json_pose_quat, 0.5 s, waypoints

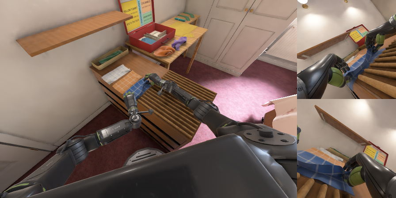R 659 -153 721, 54 50 -68, 60 34 73, 12, tips 15 33 124, 21 60 125, 4 60 125, -12 61 122, -27 63 109. L 533 -19 717, 72 -3 -69, -69 -6 -72, 14, tips 15 -33 125, 21 -62 125, 4 -62 125, -13 -62 122, -27 -64 109. Base. Head -15 55. Camera 92 -20 1304, 55 -15 -82, -26 -97 0
{"right": {"position": [0.659, -0.153, 0.721], "rotation": [0.131, 0.431, 0.808, 0.380], "gripper": 0.012, "thumb": [0.015, 0.033, 0.124], "index": [0.021, 0.060, 0.125], "middle": [0.004, 0.060, 0.125], "ring": [-0.012, 0.061, 0.122], "little": [-0.027, 0.063, 0.109]}, "left": {"position": [0.533, -0.019, 0.717], "rotation": [0.259, -0.668, 0.633, -0.294], "gripper": 0.014, "thumb": [0.015, -0.033, 0.125], "index": [0.021, -0.062, 0.125], "middle": [0.004, -0.062, 0.125], "ring": [-0.013, -0.062, 0.122], "little": [-0.027, -0.064, 0.109]}, "base": [0.000, 0.000, 0.000], "head": [-0.263, 0.960]}

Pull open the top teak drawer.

{"right": {"position": [0.659, -0.154, 0.725], "gripper": 0.022, "thumb": [0.015, 0.028, 0.124], "index": [0.021, 0.065, 0.125], "middle": [0.004, 0.065, 0.125], "ring": [-0.012, 0.066, 0.122], "little": [-0.027, 0.068, 0.109]}, "left": {"position": [0.533, -0.019, 0.721], "gripper": 0.027, "thumb": [0.015, -0.025, 0.124], "index": [0.021, -0.068, 0.125], "middle": [0.004, -0.068, 0.125], "ring": [-0.013, -0.068, 0.122], "little": [-0.027, -0.070, 0.109]}, "head": [-0.262, 0.958]}
